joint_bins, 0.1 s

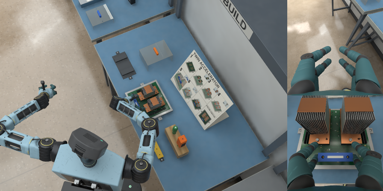R joints 68 4 -101 63 -141 90 32, 564 -100 902, 41 -51 -76, -78 -62 0, 80, tips 19 -48 131, 19 48 131, -19 50 130, -19 -49 131. L joints 55 92 -79 117 -148 44 -15, 498 458 1008, 67 23 -71, 33 -94 1, 19, tips 19 17 131, 19 -18 131, -19 -17 131, -19 18 131. Torso joints 801. Base. Camera -243 -334 2907, 40 10 -91, 22 -97 -1

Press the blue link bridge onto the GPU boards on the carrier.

128 128 128 129 128 128 128 184 128 128 128 128 128 128 128 127 128 128 128 128 128 128 128 128 128 128 128 43 128 128 128 128 128 128 128 128 128 128 128 128 128 128 128 128
